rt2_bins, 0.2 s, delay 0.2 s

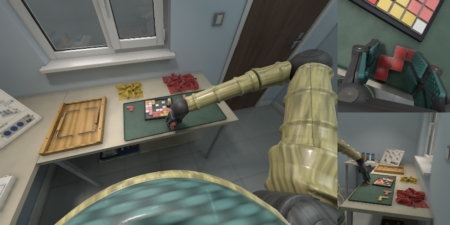R 618 -141 46, 38 7 -92, 18 -98 0, 58. Camera 127 -16 701, 65 -13 -75, -20 -98 0

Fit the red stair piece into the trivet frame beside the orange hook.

0 128 128 126 128 128 128 166
